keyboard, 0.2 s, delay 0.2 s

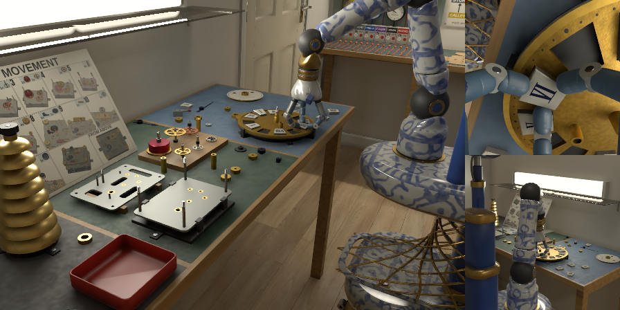R 223 459 1222, 0 100 1, -83 0 55, 29, tips 0 -21 131, 20 11 132, -21 12 133. Base. Camera 1269, 1 41 91, 100 -2 0

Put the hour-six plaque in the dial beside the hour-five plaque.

> a1 r1 thumb 0 -2 0 index 10 3 4 middle -10 3 4
